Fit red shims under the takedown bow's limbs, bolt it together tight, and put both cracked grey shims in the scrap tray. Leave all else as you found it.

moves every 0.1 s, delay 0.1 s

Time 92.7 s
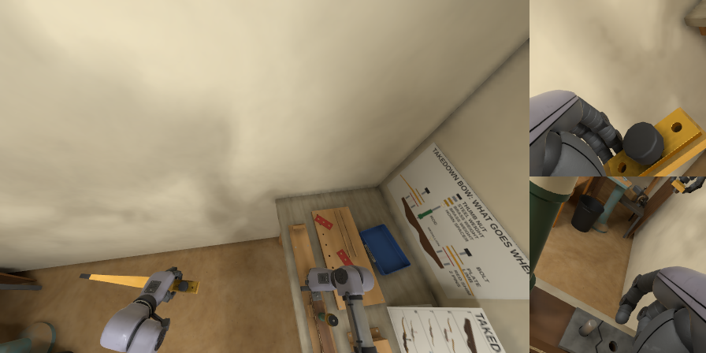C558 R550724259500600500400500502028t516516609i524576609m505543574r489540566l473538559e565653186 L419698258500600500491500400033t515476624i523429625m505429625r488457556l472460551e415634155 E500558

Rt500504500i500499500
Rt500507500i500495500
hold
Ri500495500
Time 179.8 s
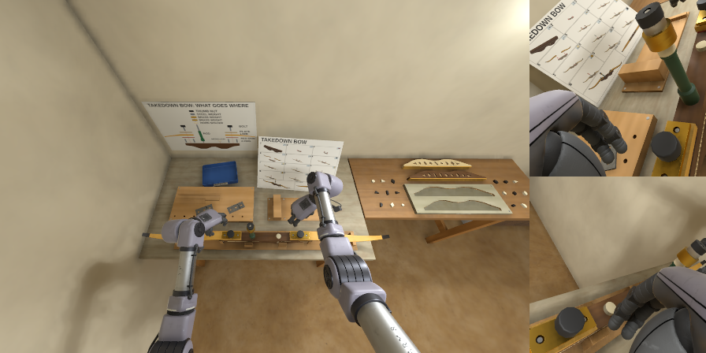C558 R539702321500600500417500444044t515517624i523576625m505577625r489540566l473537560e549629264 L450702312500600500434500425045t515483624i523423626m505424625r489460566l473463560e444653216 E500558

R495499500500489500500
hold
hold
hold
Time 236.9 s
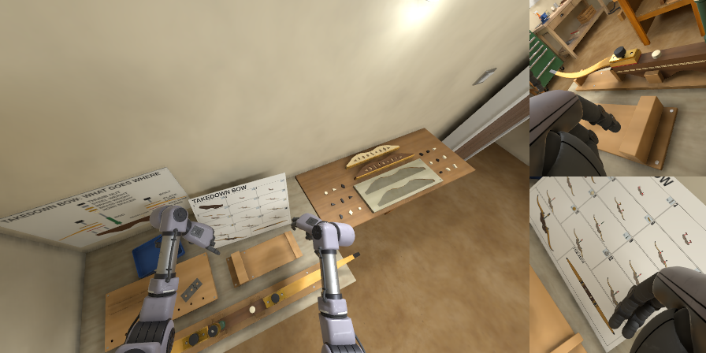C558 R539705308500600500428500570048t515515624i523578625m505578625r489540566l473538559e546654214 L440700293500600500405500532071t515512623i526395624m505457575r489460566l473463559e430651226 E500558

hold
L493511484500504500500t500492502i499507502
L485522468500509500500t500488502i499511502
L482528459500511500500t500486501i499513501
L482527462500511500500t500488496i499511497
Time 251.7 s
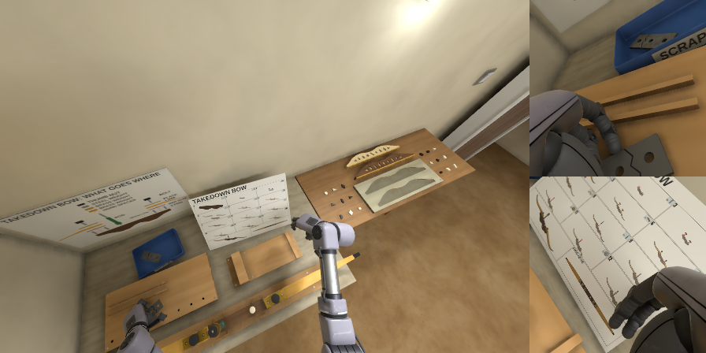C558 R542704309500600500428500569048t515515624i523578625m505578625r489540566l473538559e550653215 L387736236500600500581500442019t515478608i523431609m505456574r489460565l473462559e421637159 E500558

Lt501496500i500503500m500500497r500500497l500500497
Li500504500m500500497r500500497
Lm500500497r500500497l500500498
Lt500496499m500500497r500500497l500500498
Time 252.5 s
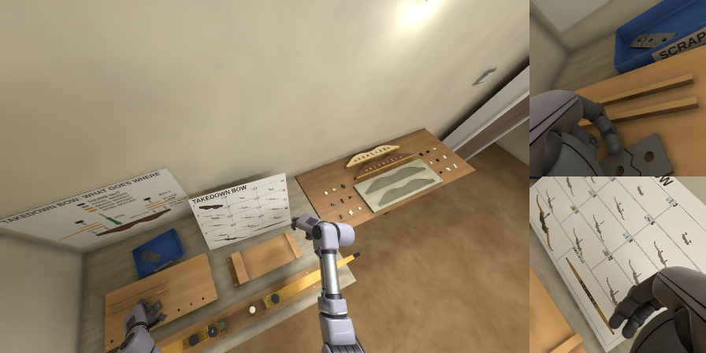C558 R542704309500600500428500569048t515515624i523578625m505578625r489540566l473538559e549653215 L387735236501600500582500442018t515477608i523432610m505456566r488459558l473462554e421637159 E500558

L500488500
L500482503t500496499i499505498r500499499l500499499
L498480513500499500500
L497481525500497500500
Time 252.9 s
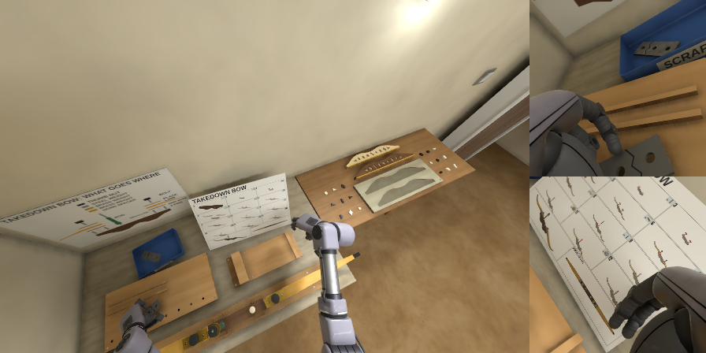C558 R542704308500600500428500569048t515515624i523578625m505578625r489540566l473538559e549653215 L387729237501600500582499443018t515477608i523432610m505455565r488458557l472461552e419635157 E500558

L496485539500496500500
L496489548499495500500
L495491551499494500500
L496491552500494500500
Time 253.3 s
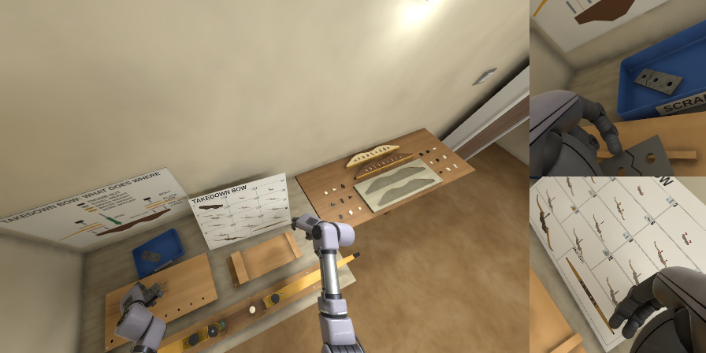C558 R542704309500600500428500569048t515515624i523578625m505578625r489540566l473538559e549653215 L385724256501600500586499449018t515477608i523432610m505455565r488458557l472461552e419642170 E500558

L496492552500495501500
L497494553500496501500
L497495552500497500500
L497495551500498500500
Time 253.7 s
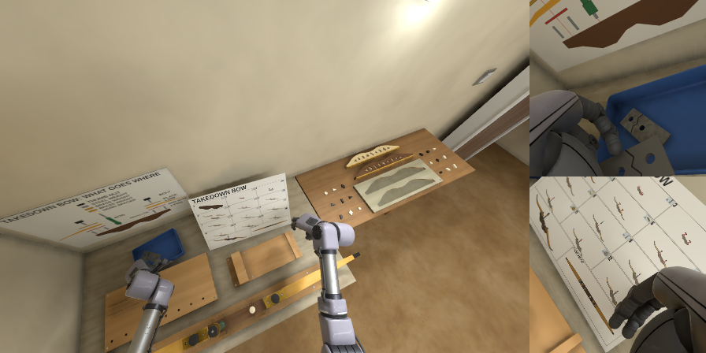C558 R542704309500600500428500569048t515515624i523578625m505578625r489540566l473538559e549653215 L384721278501600500589499454018t515477608i523432610m505455565r488458557l472461552e422649190 E500558

L496494553500498501500
L497495548500497501500
L498497531
hold
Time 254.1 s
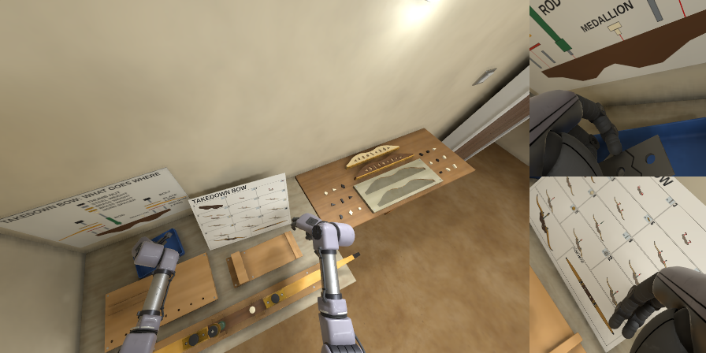C558 R542704309500600500428500569048t515515624i523578625m505578625r489540566l473538559e549653215 L382719298500600500590499457018t515477608i523432610m505455565r488458557l472461552e424651210 E500558

hold
hold
L500512501
L500526500
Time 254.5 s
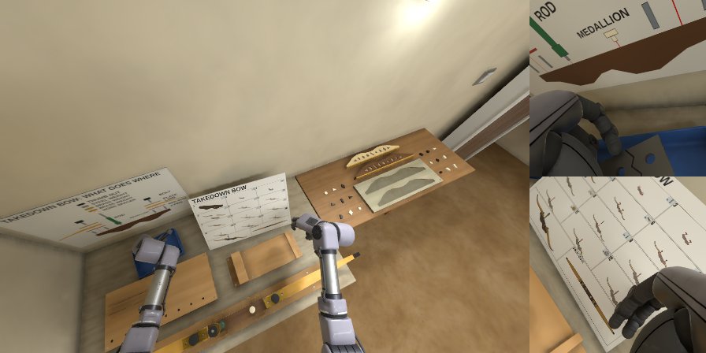C558 R542704309500600500428500569048t515515624i523578625m505578625r489540566l473538559e549653215 L382721298500600500590500457018t515477608i523432610m505455565r488458557l472461552e425651211 E500558

L501531499
L501530500
L500526500
L500523500
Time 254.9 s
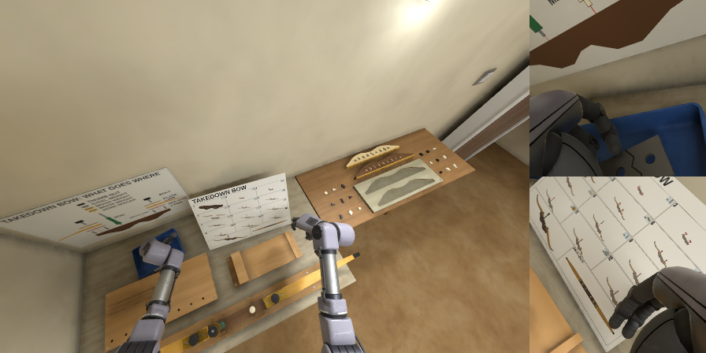C558 R542704309500600500428500569048t515515624i523578625m505578625r489540566l473538559e549653215 L382734298500600499590500457018t515477608i523432610m505455565r488458557l472461552e428651217 E500558

L500517499
L500511500t501497500i500504499
L500505500t500499500i500501500
Lt500501500i500499500
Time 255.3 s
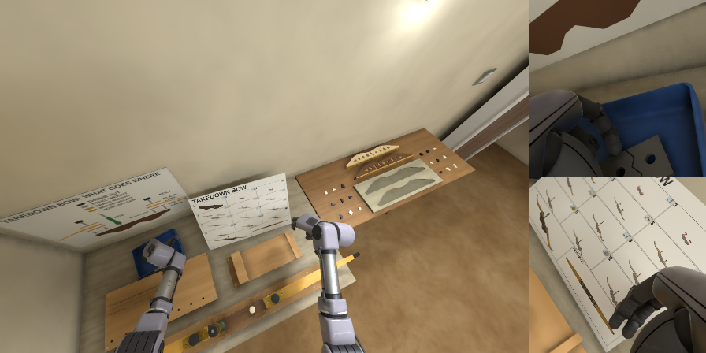C558 R542704309500600500428500569048t515515624i523578625m505578625r489540566l473538559e549653215 L382739297500600500590500457018t515477609i523432610m505455565r488458557l472461552e428650220 E500558

hold
Lt500501500i500498500
Lt500503500i500496500m500501502r500501502l500501502
Lt500505500i500494500m500501505r500501504l500501504
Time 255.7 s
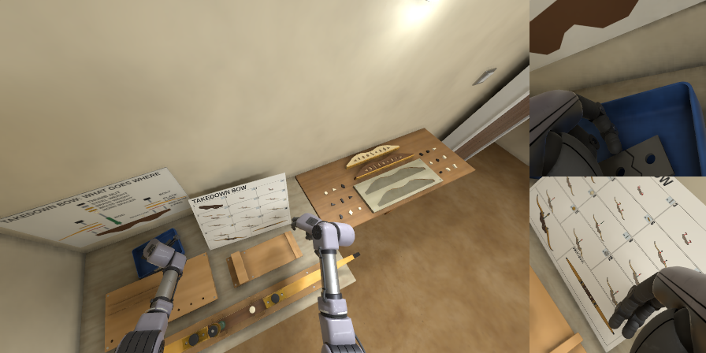C558 R542704309500600500428500569048t515515624i523578625m505578625r489540566l473538559e549653215 L382739297500600500590500457021t515478608i523430610m505456565r488458558l472461552e428650220 E500558

Lm500500506r500501505l500501505
Lm500500506r500501505l500501504
Lt501501500i500499500m500500504r500501504l500501503
L500498500i500499500m500500503r500501503
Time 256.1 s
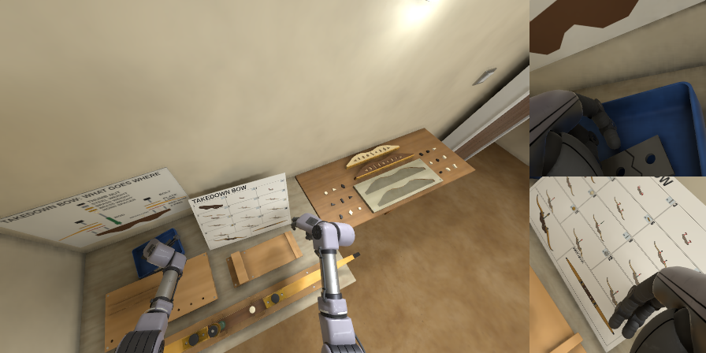C558 R542704309500600500428500569048t515515624i523578625m505578625r489540566l473538559e549653215 L382739297500600500590500457027t515483608i523425610m505456572r489460564l473462558e428650220 E500558

L500487500t500501500i500499500r500500502l500500502
L500475500t500501500i500499500m500500501l500500501
L499469499
L500467499
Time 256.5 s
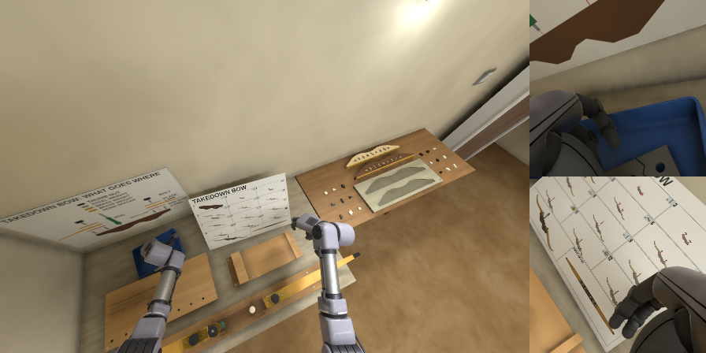C558 R542704309500600500428500569048t515515624i523578625m505578625r489540566l473538559e550653215 L382730297500600500590500457029t515484608i524424610m505456574r489460566l473463559e427651214 E500558

L500466495
L500465489i500499500
L500461481t500504504i500496504
L499458474t500506507i500493508
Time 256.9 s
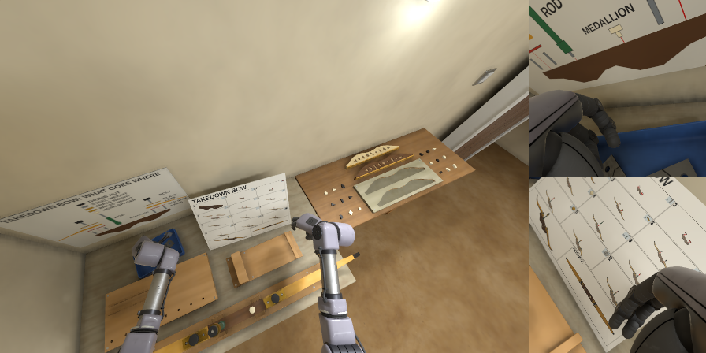C558 R542704309500600500428500569048t515515624i523578625m505578625r489540566l473538559e550653215 L382714293500600500590500457030t515485609i524422611m505456574r489460566l473463559e423651203 E500558

L499458471
L500460473
L500475484t500502502
L500490494t500501501
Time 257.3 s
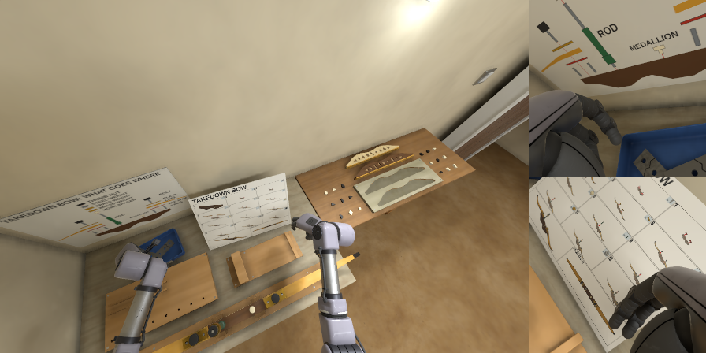C558 R542704308500600500428500569048t515515624i523578625m505578625r489540566l473538559e550653215 L382699283500600500590500457039t515490616i524417618m505456574r489460566l473463559e415647190 E500558

hold
hold
hold
hold
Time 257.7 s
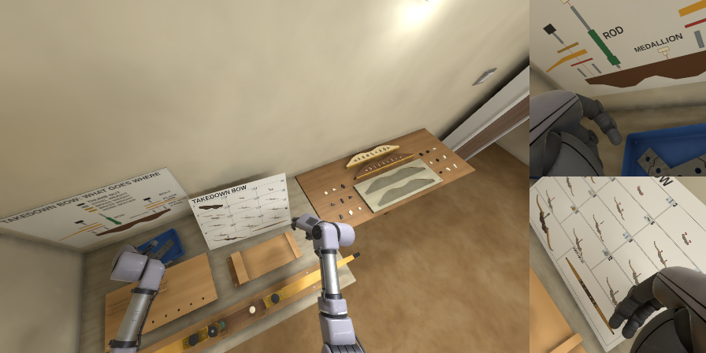C558 R542704309500600500428500569048t515515624i523578625m505578625r489540566l473538559e549653215 L382699282500600500590500457039t515491616i524417618m505456574r489460566l473463559e414647190 E500558

hold
hold
hold
hold
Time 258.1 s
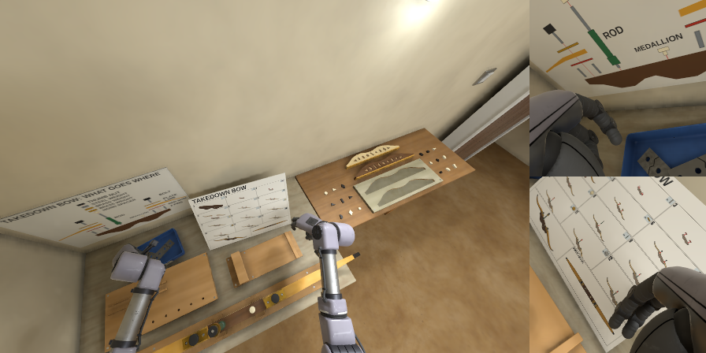C558 R542704309500600500428500569048t515515624i523578625m505578625r489540566l473538559e549653215 L382699282500600500590500457039t515491616i524417618m505456574r489460566l473463559e414647190 E500558

hold
hold
hold
hold
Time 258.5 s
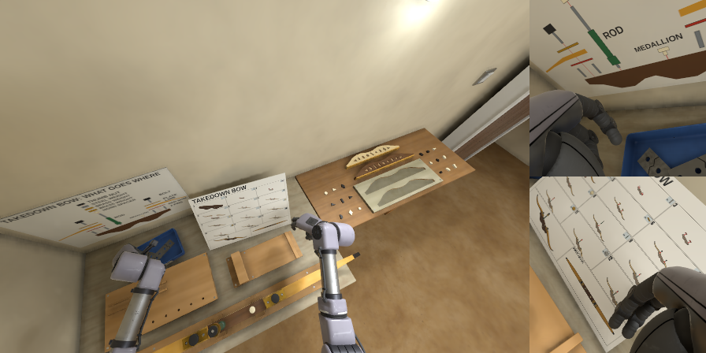C558 R542704309500600500428500569048t515515624i523578625m505578625r489540566l473538559e549653215 L382699282500600500590500457039t515491616i524417618m505456574r489460566l473463559e414647190 E500558

done
